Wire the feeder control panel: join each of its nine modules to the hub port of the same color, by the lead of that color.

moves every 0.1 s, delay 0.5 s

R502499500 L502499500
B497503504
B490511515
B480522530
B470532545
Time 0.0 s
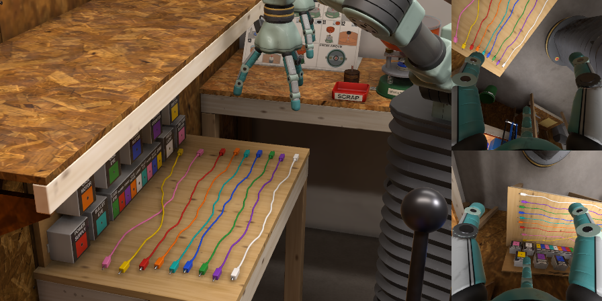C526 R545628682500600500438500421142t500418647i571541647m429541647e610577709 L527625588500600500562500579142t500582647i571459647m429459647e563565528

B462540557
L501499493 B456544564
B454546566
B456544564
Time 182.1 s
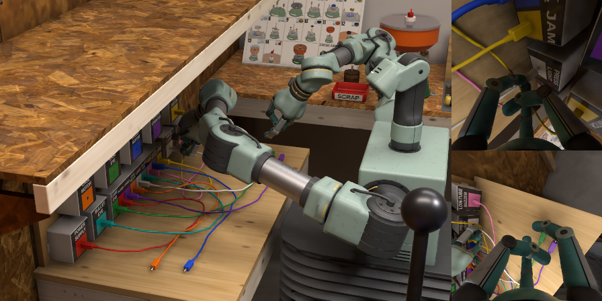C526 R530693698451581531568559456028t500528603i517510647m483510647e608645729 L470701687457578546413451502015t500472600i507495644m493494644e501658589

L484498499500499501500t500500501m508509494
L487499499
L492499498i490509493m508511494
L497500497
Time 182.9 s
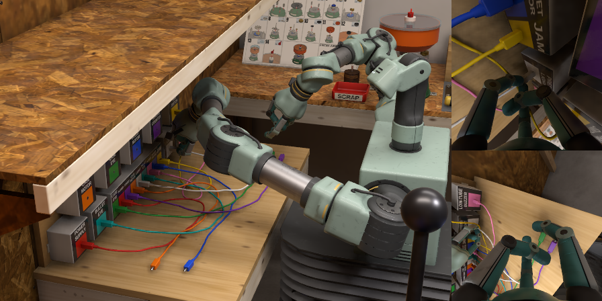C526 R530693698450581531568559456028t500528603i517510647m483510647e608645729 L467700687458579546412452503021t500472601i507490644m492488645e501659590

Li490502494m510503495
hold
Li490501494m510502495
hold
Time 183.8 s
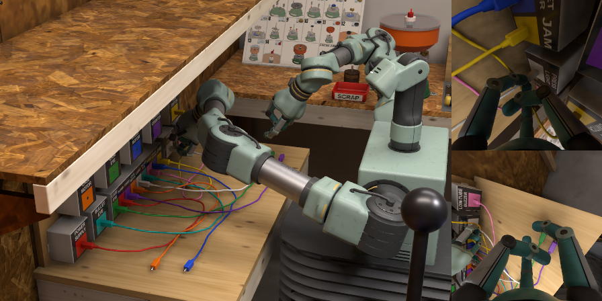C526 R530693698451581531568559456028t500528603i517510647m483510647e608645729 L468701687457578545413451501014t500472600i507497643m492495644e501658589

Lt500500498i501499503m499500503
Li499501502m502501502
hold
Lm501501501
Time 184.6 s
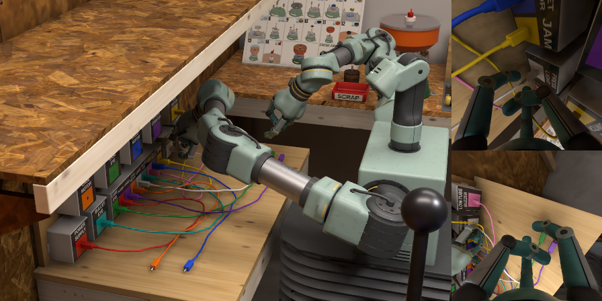C526 R530693698451581531568559456028t500528603i517510647m483510647e608645729 L468701686457578545413451501029t500472600i517490646m483490646e501658589

Lt500500501
L501498498
R500499497500502500500 L502495497
R500499496500505500500 L503491494
R499499494500509500500 L504486484499497500500
R499499492501513500500 L506483472498493499500
R498499489501517500500 L508485455496487499500
R498499487501520500500 L509487442495482498500
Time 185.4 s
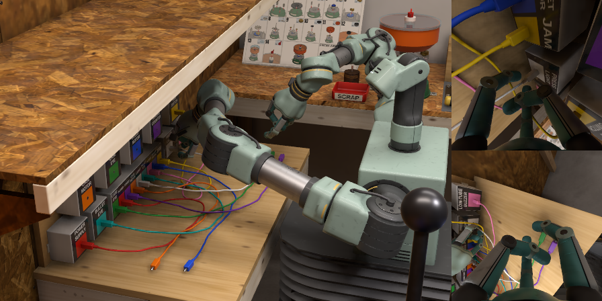C526 R530693698451581531568559456028t500528603i517510647m483510647e608644729 L469701686457578545413451501028t500472602i516490647m483491647e501658589

R497499486500523501500e460473478 L510492431493478498500
R497500486500524501500 L511494426493476497500
R497500486500524500500 L511495423492475497500
R497500486500524500500 L510495422492474497500
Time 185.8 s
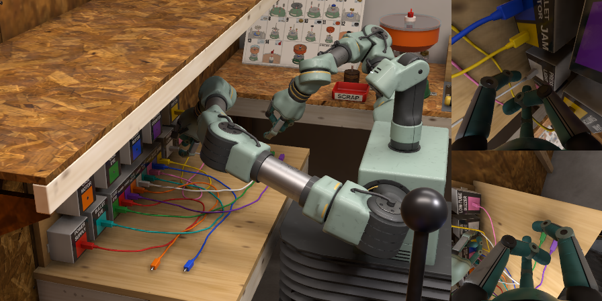C526 R530693696454581537563559450028t500528603i517510647m483510647e601639727 L470697681455579543413451498028t500472602i516490647m483491647e500653584

R496500486500524500500 L510496422491474497500
R497501486500524500500 L510497422491473497500
R497501487500524500500 L510498423491474497500
R497501487500524500500 L510498423492473497500
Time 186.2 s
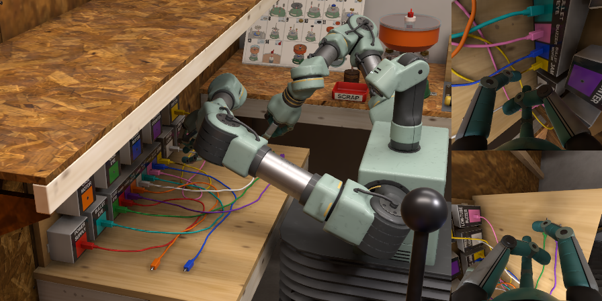C526 R529694693464581547548559435028t500528603i517510647m483510647e588630719 L473695659449582526414452481028t500472602i516490647m483491647e498643572

R497500487500524500500 L510499423492474497500
R496501487500524500500 L510499422492473497500
R497501488500524500500 L510500423491474497500
R497503489500524500500 L509500424491473497500
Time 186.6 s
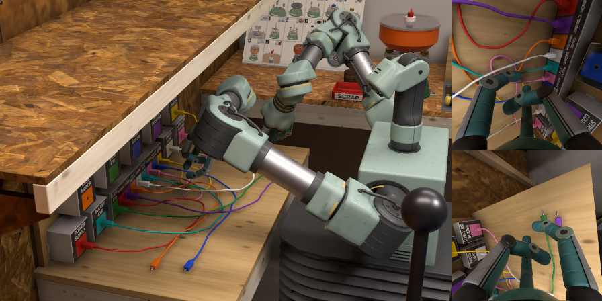C526 R528694689479581555529559425028t500528603i517510647m483510647e576627712 L476694633447585503421452461028t500472602i516490647m483491647e498635560

R499504492500524500500 L509501425491474497500
R499507494500524500500 L509502426492474497500
R500509498501524500500 L508504430492475497500
R501510500501524500500 L508507437493476498500
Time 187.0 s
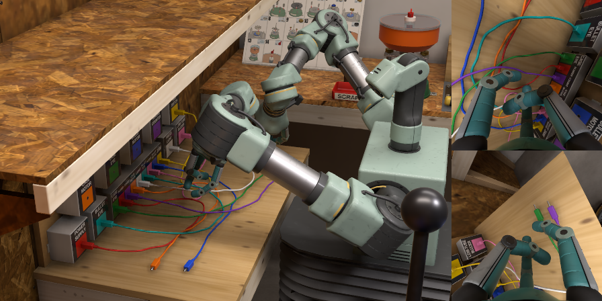C526 R527695685495581559507559419028t500528603i517510647m483510647e566626705 L479694607452585481434450443028t500472602i516490647m483491647e499630548

R501510502500522500500 L505511452494480498500
R502509502500519501500 L503515467495484499500
R501507502500514501500 L501515482496490499500
R502504501500509500500 L500512491497493499500
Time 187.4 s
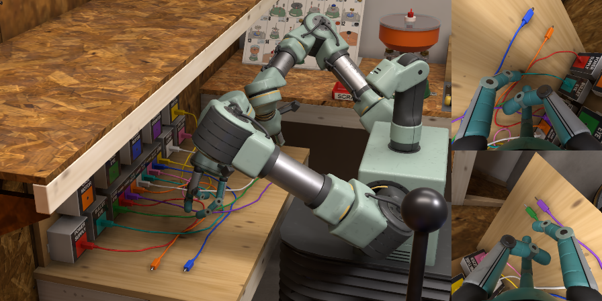C526 R527697682511581558485559420028t500528603i517510647m483510647e559628702 L482695582463584461451446431028t500472602i516490647m483491647e500628536

R501501501500505500500
hold
L501500499
hold
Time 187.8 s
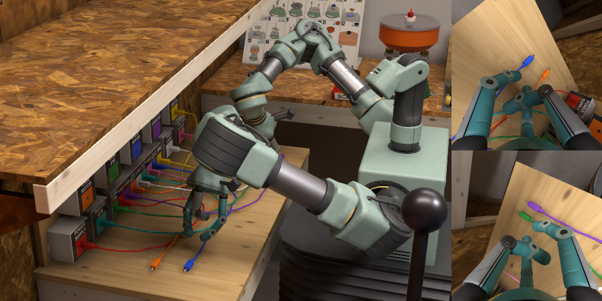C526 R528700683525581554466559427028t500528603i517510647m483510647e556632703 L484699566475582448466443426028t500472602i516490647m483491647e499631529

R501499499
hold
L501499500
hold
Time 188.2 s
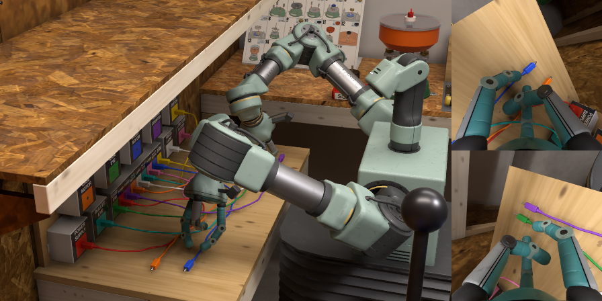C526 R528701683528581552461559429028t500528603i517510647m483510647e556633703 L483701565478581446469441425028t500472602i516490647m483491647e499632530

L501499501
hold
L501499501
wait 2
R503503504 L499503497
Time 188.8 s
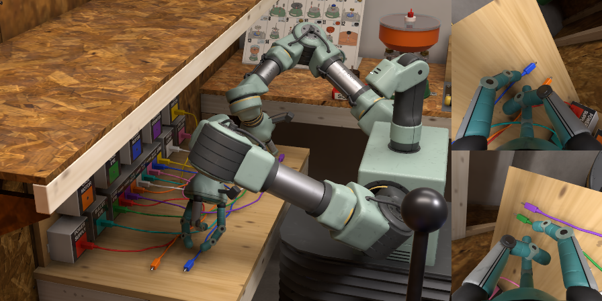C526 R528701683528581552462559429028t500528603i517510647m483510647e556633703 L483701565478581446469441425028t500472602i516490647m483491647e499632530

R506508508 L498508493
R508514512 L497513490501500501500
R508516512 L496515489
R506514508 L497513491
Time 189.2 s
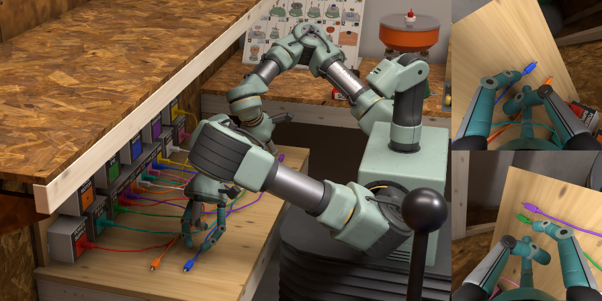C526 R528701683528581552462559429028t500528603i517510647m483510647e556633703 L483701565478581446469441425028t500472602i516490647m483491647e499632530

R504510505 L498510494
L500505497
R502503501 Li501499500
Ri500503501m499503501 Li502498501m500498501
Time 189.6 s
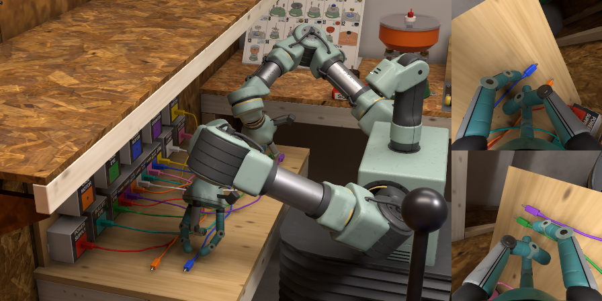C526 R530705686528581552462559429028t500528603i517510647m483510647e557636706 L482705563478581446469442425028t500472602i516490647m483491647e497635528

Ri501505501m499505502 Li503496502m500496501
Ri502508502m498507502 Li504495503m500494502
Ri503510503m498509503 Li505493503m499493502
Ri504512503m498510503 Li485506494m515505495
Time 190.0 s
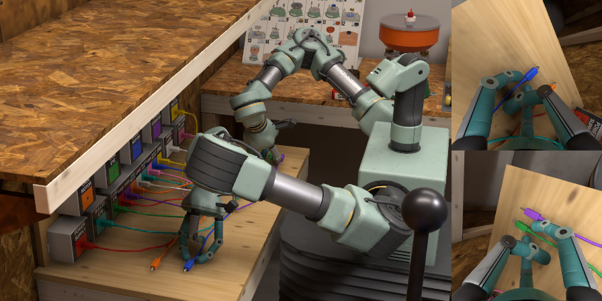C526 R530707687528581552461559429026t500528603i516508646m484508646e557637707 L482707561477581446469442425026t500472602i515492646m483492646e497636526

Lm517507491
hold
Lm509503494
Li491501496m509500496
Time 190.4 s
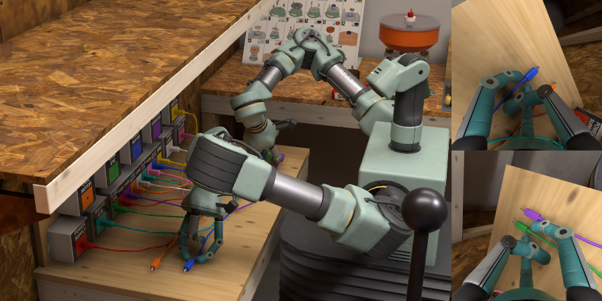C526 R531707687528581552461559429026t500528603i516508646m484508646e557637707 L482707561477581446469442425027t500472602i516492646m484492646e497636526

Li490502496
Lt500500499
Lt500500498m509501495
hold
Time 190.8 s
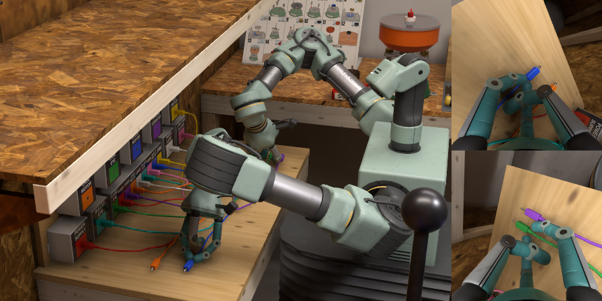C526 R531707687528581552461559429027t500528603i516509646m484509646e557637707 L482708561477581446469442425013t500472602i507497643m493497642e496637526

hold
hold
hold
Ri486492494m514492494
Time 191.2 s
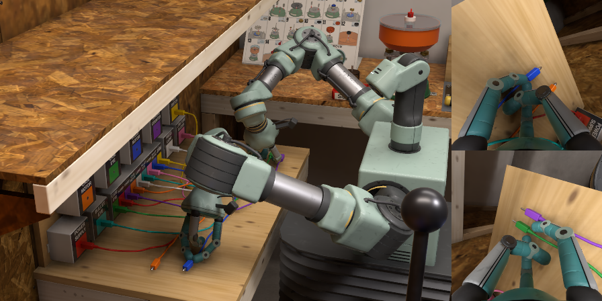C526 R531707687528581552461559429027t500528603i516509646m484509646e557637707 L482708561477581446469442425013t500472601i507497643m493496643e497637526

Ri485492493m515492493
Ri488493494m512493494
Ri492497496m508497496 L501499500
hold
Ri491498496m509498496
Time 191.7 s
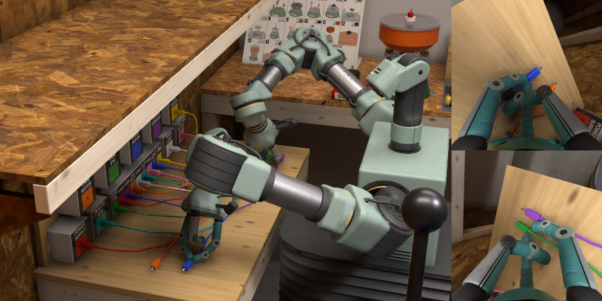C526 R531707687528581552461559429027t500528603i516509646m484509646e557637707 L482708561477581446469442425013t500472600i506497643m493496643e497637526

Rt500500499i491497496m510497496 L501499500
Rt500500497i490497495m510497495
Rt500500498m510497495
hold
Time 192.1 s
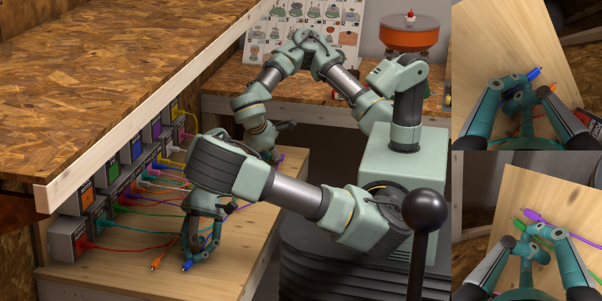C526 R531708687528581552462559429014t500528603i508503643m492502643e557638708 L482708561477581446469442425013t500472600i506497643m493496643e497637526

hold
L501497500500505500500
Rt500500501 L502494501500511501500
R501499500t500500502 L502489502500521501500
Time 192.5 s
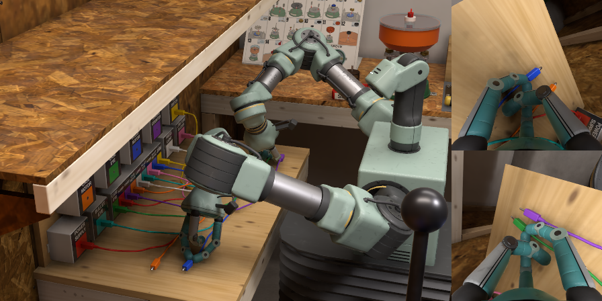C526 R531708687528581552462559429013t500528601i508501643m493501643e557638708 L482708561477581446469442425013t500472600i506497643m493496643e497637526

R501498500 L503485503500529501500
R500494498500498501500 L504483504500534500500
R499488495500496501500t500500498 L504482504500537500500
R495478487499491502500 L503482503500538500500
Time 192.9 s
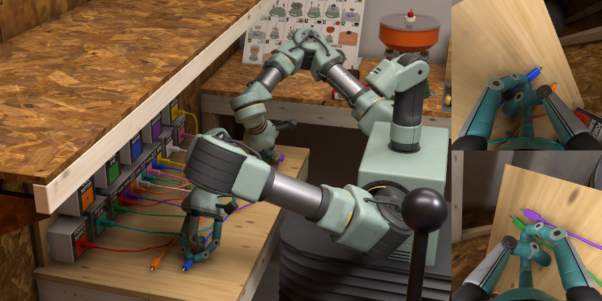C526 R531708687528581552462559429012t500528600i507501643m493500643e557638708 L482708561476581447467442426013t500472600i506497643m493496643e497636526

R491472477499486502500 L501483500500539500500
R485469461499480503500 L499484496500539500500
R480472447499476503500 L497485492500539500500
R475475435498473504500 L496486490500539500500
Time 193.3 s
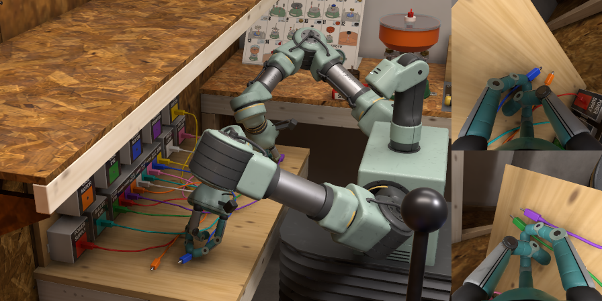C526 R530707687527581552462559429012t500528602i507501643m493500643e557637707 L482703563460581457446441439013t500472600i506497643m493496643e501631521

R473477429498471504500 L496486489500539501500e526519438
R473478426498470505500 L496486490500539501500e528524440
R474478425498470505500 L496487490500537501500
R475479425497470505500 L497489492500530501500
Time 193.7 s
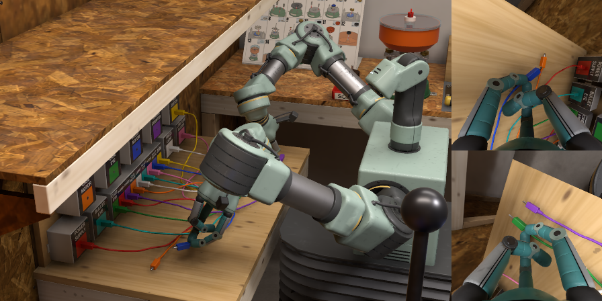C526 R527699679516582555473557423012t500528600i507501643m493500643e555630700 L482698563446581478425441469013t500472600i506497643m493496643e507631507

R476479425497470505500 L497492494500522501500
R475479427497470505500 L499495498500513500500
R472480431497470505500
R463482442498470505500 L501498501500502500500
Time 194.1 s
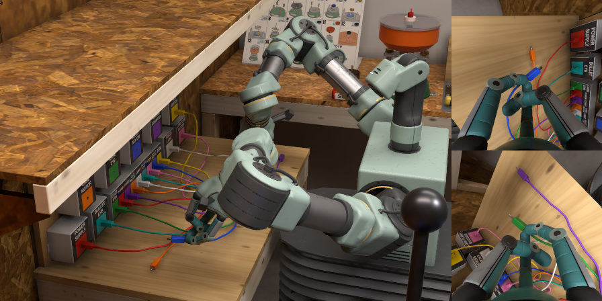C526 R517692656494583555497555417012t500528600i507501643m493500643e547624683 L480694561441581504419441504013t500472600i506497643m493496643e516637487

R451484454498470505500
R439485466498470505500
R431486475497470505500
R427487479497470505500
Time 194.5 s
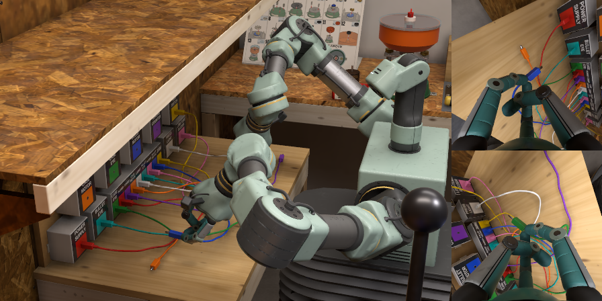C526 R508685631472584547522553419012t500528600i507501643m493500643e543620667 L479692559444581518423441523013t500472600i506497643m493496643e520643479

R426488482497470506500
R429490484498471506500
R434492487498474506500
R445498493498478505500
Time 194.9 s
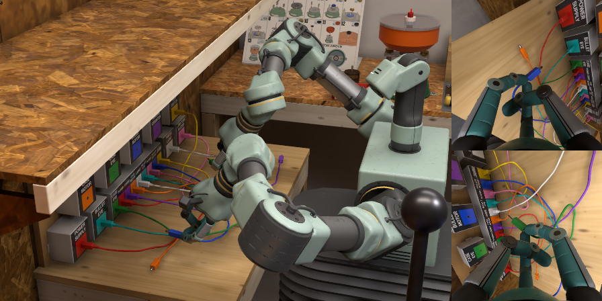C526 R491680615454583533546553429012t500528600i507501643m493500643e539622661 L479692559444581519423441524013t500472600i506497643m493496643e520643479

R457503499498483504500
R471506504499488503500
R482506505499492502500
R492504504
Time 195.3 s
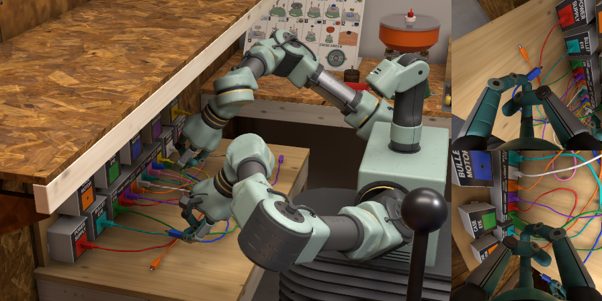C526 R466676607443581513564554446012t500528600i507501643m493500643e534630661 L479692559444581519423441524013t500472600i506497643m493496643e520643479

hold
L501498500
R501499501
hold
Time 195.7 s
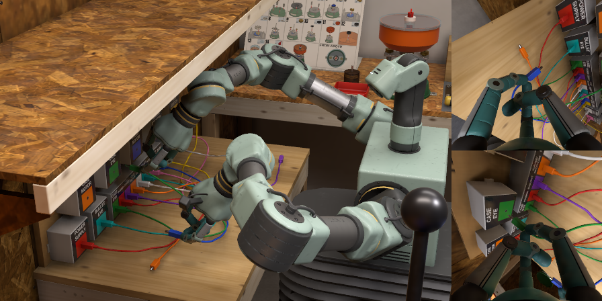C526 R452678606439579500572556458012t500528600i507501643m493500643e530637663 L479692559444581519423441524013t500472600i506497643m493496643e520643479

hold
hold
hold
R502498502
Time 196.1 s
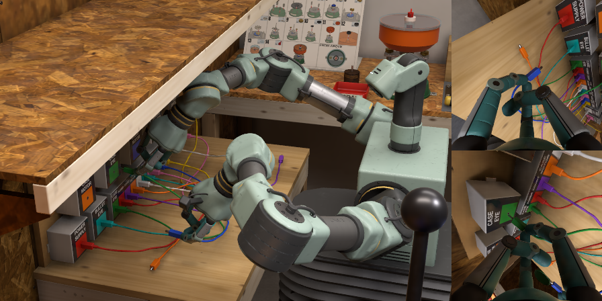C526 R450678606438578498572556460012t500528600i507501643m493500643e529638663 L479692559444581519423441524013t500472600i506497643m493496643e520643479

hold
hold
hold
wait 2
R498502500
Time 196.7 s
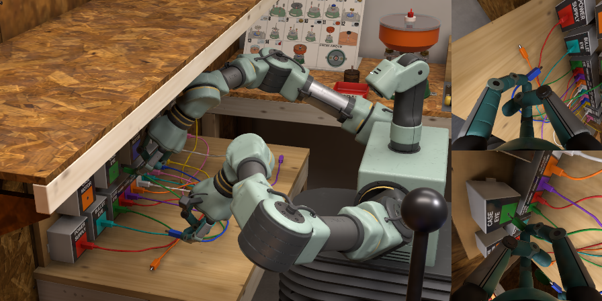C526 R450678607438578498572556460012t500528600i507501643m493500643e530638664 L479692559444581519423441524013t500472600i506497643m493496643e520643479

R494505499
R493506498
R494505497
R496503497
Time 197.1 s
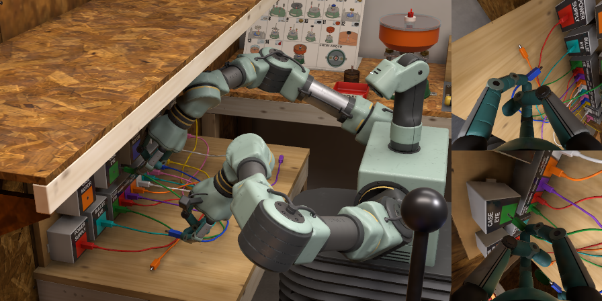C526 R451678607438578498572556460012t500528600i507501643m493500643e530638664 L479692559444581519423441524013t500472600i506497643m493496643e520643479

R497502497
R497500499
R497499501
R498497503
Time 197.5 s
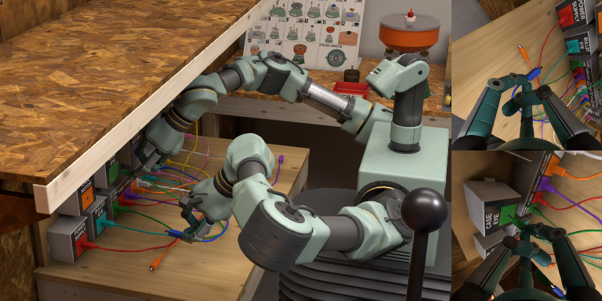C526 R448680606438579498572556460012t500528600i507501643m493500643e528640662 L479692559444581519423441524013t500472600i506497643m493496643e520643479

R499495503
R499492504
R499491504
hold
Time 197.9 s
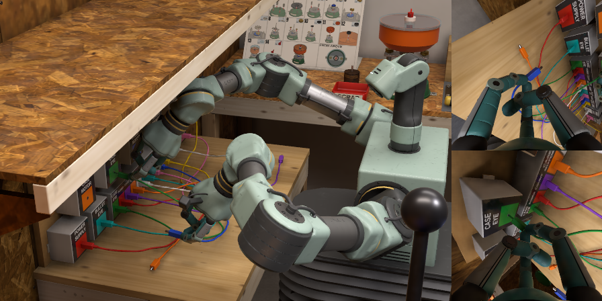C526 R447681605438579498572556460012t500528600i507501643m493500643e528641661 L479692559444581519423441524013t500472600i506497643m493496643e520643479

hold
hold
hold
R498496504
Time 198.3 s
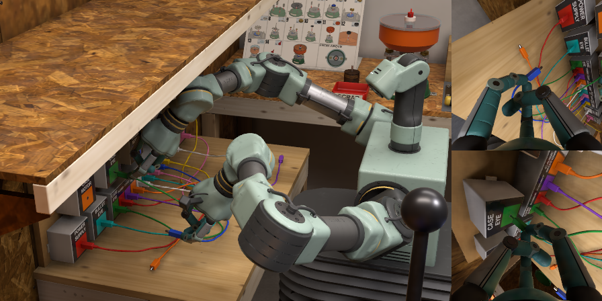C526 R447680606438579498573556460012t500528600i507502643m493501644e528640661 L479692559444581519423441524013t500472600i506497643m493496643e520643479

R495494507
R492494509
R489495510
R488496509
R486497510
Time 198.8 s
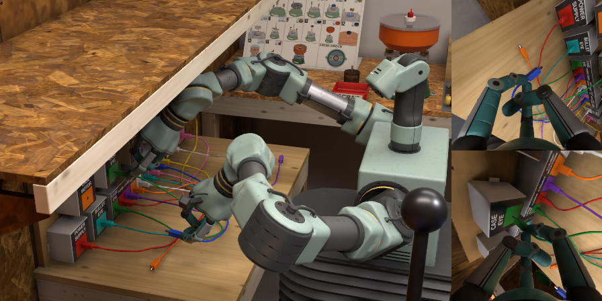C526 R446679606438579498573556460012t500528600i507502643m493502644e528640661 L479692559444581519423441524013t500472600i506497643m493496643e520643479

R487497510i490493493m509492494
R488499509i490491493
R493499506i490491493m510490493
R499500504t500500501m510490494
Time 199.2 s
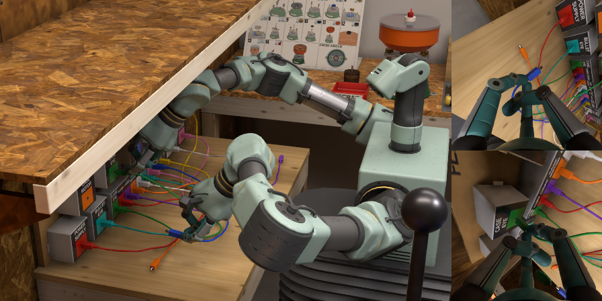C526 R445678608439579498573556460014t500528600i508505644m493505644e528640661 L479692559444580519423441524013t500472600i506497643m493496643e520643479

R504501501
R507501498
R507501498
hold
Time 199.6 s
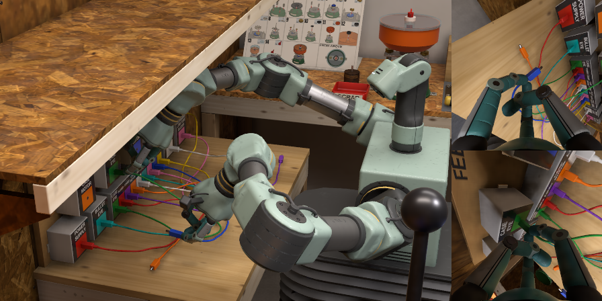C526 R443677608439579497574555460018t500528600i508508645m493509645e527641660 L479692559444580519423441524013t500472600i506497643m493496643e520643479

Rt500500501i490497494m510496495
Rt500500499i489497494m510498495
Ri489496494
Ri488496494
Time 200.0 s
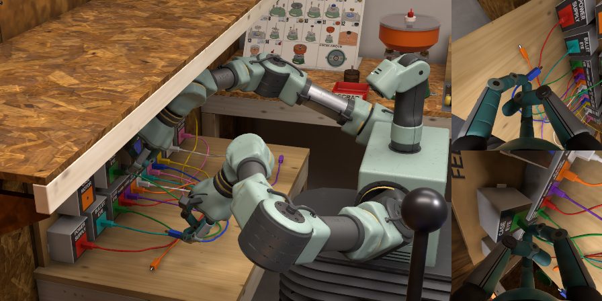C526 R444678608438579498573556460014t500528601i508503644m493504644e528640661 L478692559444581519423441524013t500472600i506497643m493496643e520643479

Ri508505499m492505499
hold
Rt500500501m492505499
Rt500500502i509506503m491506503
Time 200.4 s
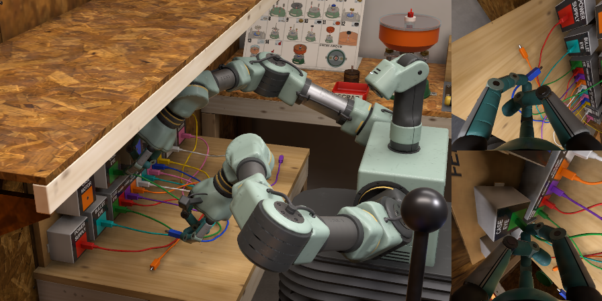C526 R444678608438578498572556460013t500528600i507502644m493502644e528640661 L479692559444581519423441524013t500472600i506497643m493496643e520643479

Ri504504503m496504503
Ri501502503m499502503
hold
Rt500500498
Rm501500500
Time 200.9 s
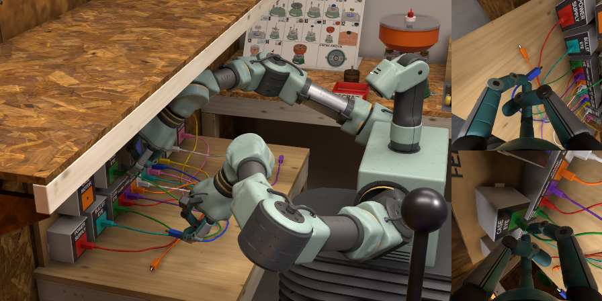C526 R444678608438578498572556460024t500528601i515506643m485507643e528640661 L479692559444581519423441524013t500472600i506497643m493496643e520643479

hold
hold
R503494501t500500501
R507490503500501500500
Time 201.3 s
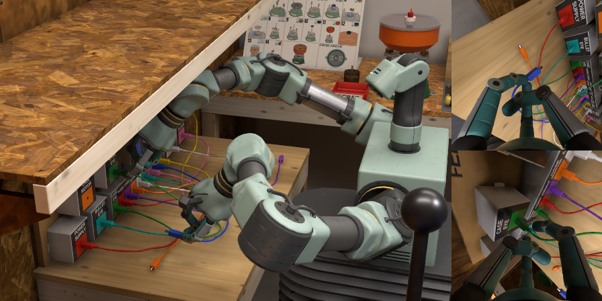C526 R444678608438578498572556460028t500528600i517509646m483510647e528640661 L479692559444581519423441524013t500472600i506497643m493496643e520643479

R516484509501504500500t500500502
R527482517501509499500
R542484529501516497500
R554488539502522496500
R562492546502527495500
R565495549503529495500 L501498502
R565501549503530494500 L500494509499500500500
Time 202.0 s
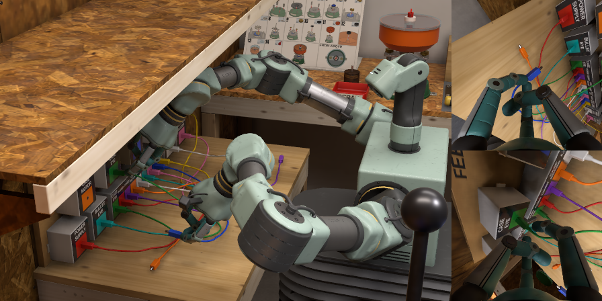C526 R447675609438579500572556459028t500528602i517509646m483510647e530636663 L479692559444581519423441524013t500472600i506497643m493496643e520643479

R565508549503530494500 L498489519499500499500
R563517548503531494500 L494480535499500498500
R563525548503531494500 L491473550499500497500
R562530547503531494500 L488467562498500497500e477461563
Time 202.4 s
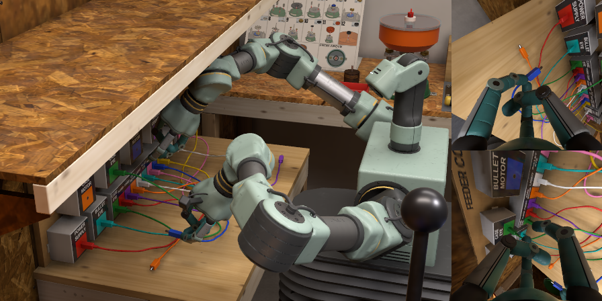C526 R464672622443581516562555443028t500528602i517509646m483510647e539626671 L479692559444581519423441524013t500472600i506497643m493496643e520643479

R561532547503531494500 L487466568498501497500e479462570
R561530547503531494500 L487468572499501497500e482467574
R561528547503531494500 L487472574499501496500
R562524547503531494500 L487477576499500496500
